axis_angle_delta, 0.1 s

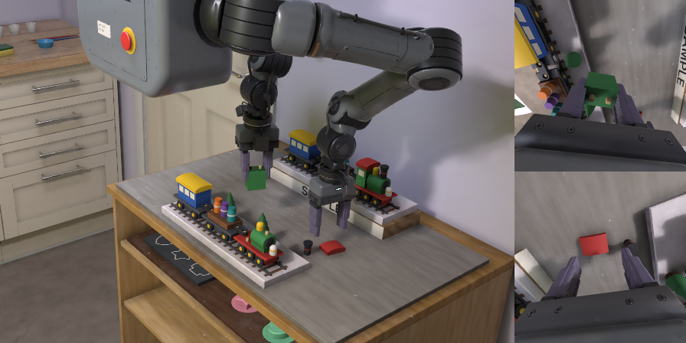R 346 -164 74, 0 0 -100, -99 17 0, 65. L 281 29 150, 0 0 -100, 92 -40 0, 43. Base. Camera -677 -1137 871, 58 70 -43, 78 -62 4

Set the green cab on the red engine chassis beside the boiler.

right position: 0.8 -1.1 -0.8; rotation: 0.01 0.15 -0.99 0.6
left position: -3.8 -4.4 1.0; rotation: 0.00 0.06 1.00 8.5; gripper: 3.7
base: 0.0 0.0 0.0
